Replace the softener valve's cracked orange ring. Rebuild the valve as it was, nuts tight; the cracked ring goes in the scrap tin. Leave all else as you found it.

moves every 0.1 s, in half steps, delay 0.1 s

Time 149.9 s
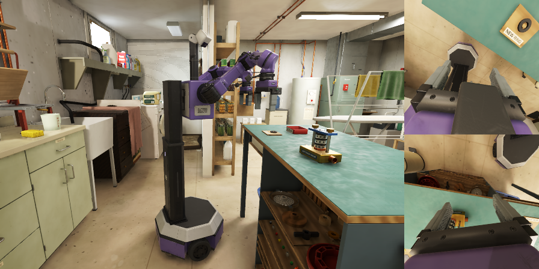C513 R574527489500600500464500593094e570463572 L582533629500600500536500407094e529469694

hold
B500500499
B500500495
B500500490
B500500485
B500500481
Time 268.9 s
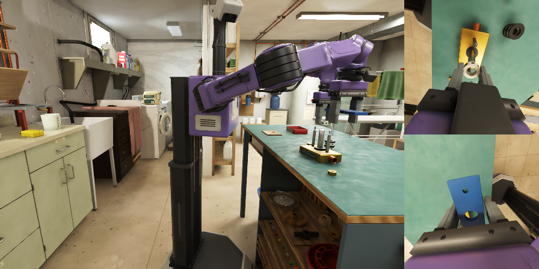C513 R616530415500600500401500489058e545491374 L633539470500600500599500511037e607474549

hold
L500514500
L500526500
L500538500
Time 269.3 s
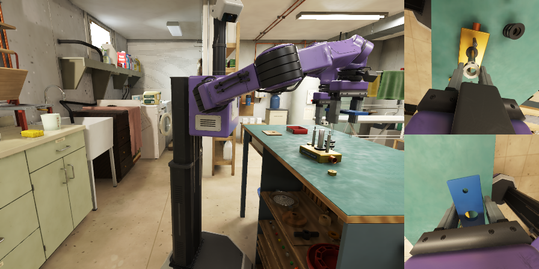C513 R616530415500600500401500489058e545491374 L633541470500600500599500511037e607474549

L500538500
L500542500
L499546502
L499560502
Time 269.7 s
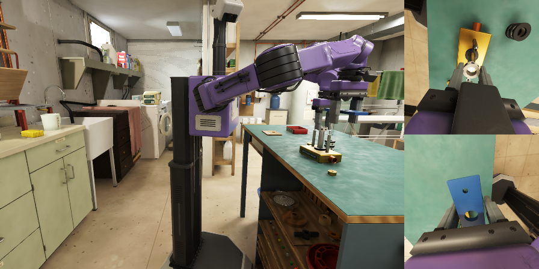C513 R616530415500600500401500489058e545491374 L633547470500600500599500511037e609477549

L500574500
L500580500
L500576500
L500560500
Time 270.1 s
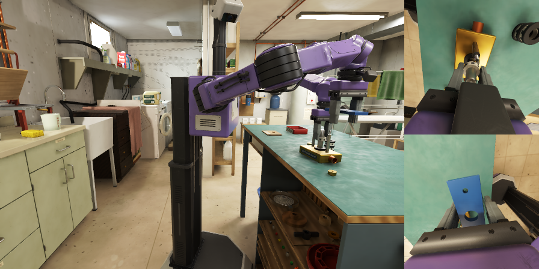C513 R616530415500600500401500489058e545491374 L633559470500600500599500511037e611482548

L499542502
L500522500
hold
L500502500
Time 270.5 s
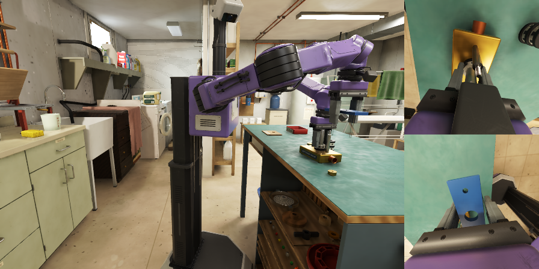C513 R616530415500600500401500489058e545491374 L633566470500600500599500511037e612486548

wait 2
L500502500500500500517
hold
L500500500
hold
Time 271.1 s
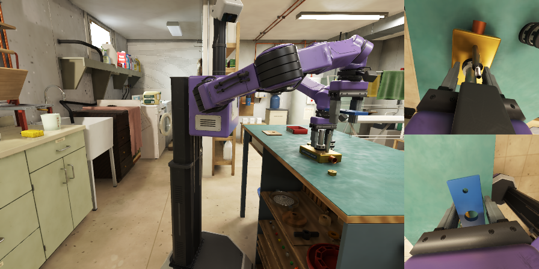C513 R616530415500600500401500489058e545491374 L633566470500600500599500511054e613486548

L499490502
L497476500
L499448502
L500416500
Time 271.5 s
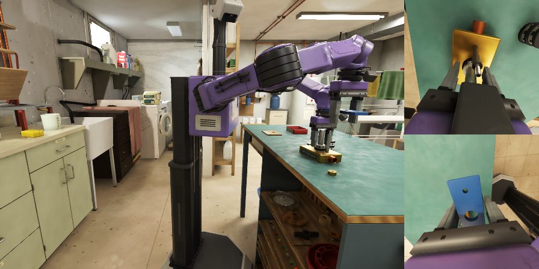C513 R616530415500600500401500489058e545491374 L633565470500600500599500511054e612485548

L502392501
L505380506
L521400522502500501503
L549442548
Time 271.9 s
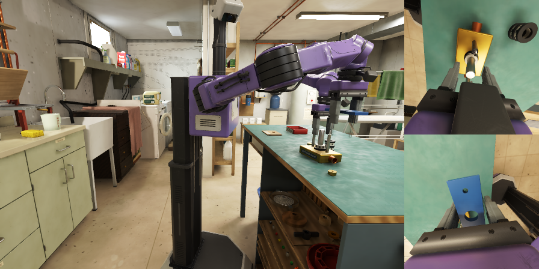C513 R616530415500600500401500489058e545491374 L633550470500600499599500511054e610478549

L573486573
L590512587
L592524591500500500504
L592532588
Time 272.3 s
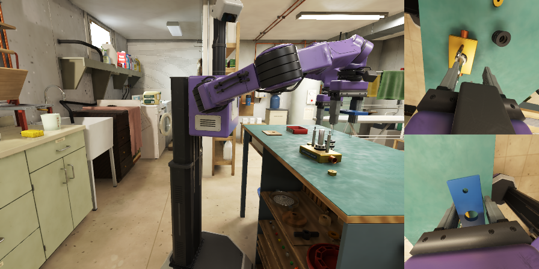C513 R616530415500600500401500489058e545491374 L643543480500600500599500511057e609477555

L582548581
L568568566
L549578548
L529572528
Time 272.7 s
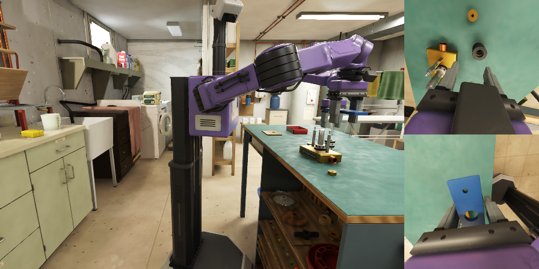C513 R616530415500600500401500489058e545491374 L658550493500600500599500511061e610482561

L515550513
L502526504
hold
L497502500
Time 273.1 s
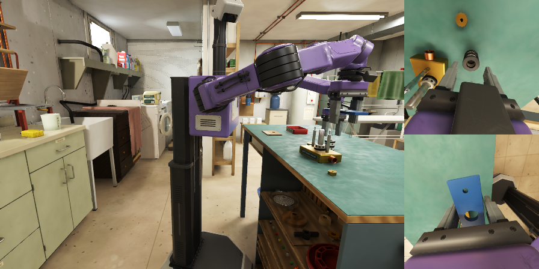C513 R616530415500600500401500489058e545491374 L661560497500600500599500511061e612486562

hold
hold
L500510500
L498524499
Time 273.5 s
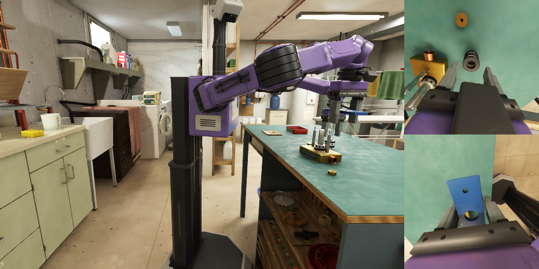C513 R616530415500600500401500489058e545491374 L661560497500600500599500511061e612487562

L498550499
L500572500
L500580500
L500574500
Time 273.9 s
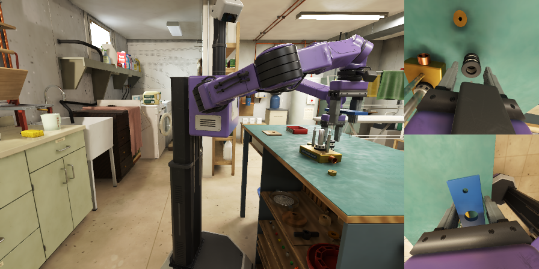C513 R616530415500600500401500489058e545491374 L661569497500600500599500511061e613490562

L500556500
L500538500
hold
hold
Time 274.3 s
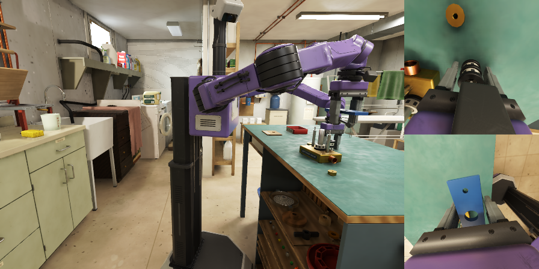C513 R616530415500600500401500489058e545491374 L661578497500600500599500511061e614495561

hold
hold
L500500500500500500478
hold
hold
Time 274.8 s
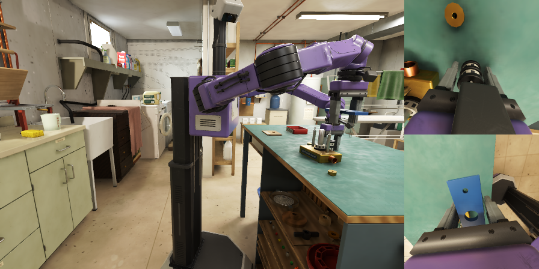C513 R616530415500600500401500489058e545491374 L661579497500600500599500511056e614495561

hold
L499496502
L499486502500500500492
L499468502
L500446500
